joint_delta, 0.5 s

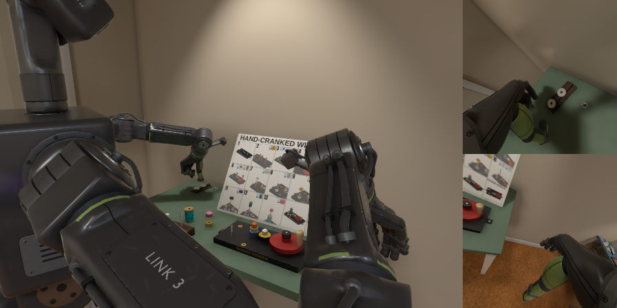R joints 40 76 -29 125 64 -79 42, 433 -331 968, -1 0 -100, 100 1 -1, 96, tips 15 -12 123, 21 106 124, 4 106 125, -13 107 122, -28 104 102. L joints 80 57 -90 81 54 -99 119, 508 476 858, 0 -1 -100, 8 -100 1, 30, tips 16 -16 107, 16 -78 107, 6 -44 75, -10 -40 66, -21 -39 59. Torso joints 379. Base. Camera 17 -589 1264, 52 82 -24, 85 -53 -1

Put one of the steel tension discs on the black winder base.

R499501500501500501501500t500500500i500500500r500500500l500500500 L468462502392494537495501t500500500i500500500m501500500r500500500l500500500 B500500500
